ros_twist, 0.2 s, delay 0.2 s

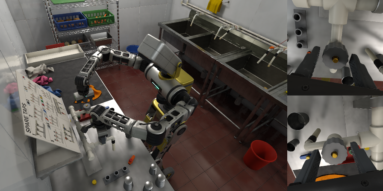R 505 -188 229, 0 0 -100, 100 7 0, 56. L 502 82 228, 0 0 -100, -14 -99 0, 56. Base. Camera 643 662 1095, -41 -61 -68, -86 51 7

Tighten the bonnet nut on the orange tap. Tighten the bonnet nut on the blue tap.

right_twist: {linear: {x: -0.002, y: -0.002, z: 0.003}, angular: {x: 0.00, y: 0.00, z: 0.19}}
right_gripper: {position: 0.056}
left_twist: {linear: {x: 0.001, y: -0.001, z: 0.002}, angular: {x: -0.01, y: 0.00, z: 0.16}}
left_gripper: {position: 0.056}
cmd_vel: {linear: {x: 0.000, y: 0.000}, angular: {z: 0.00}}
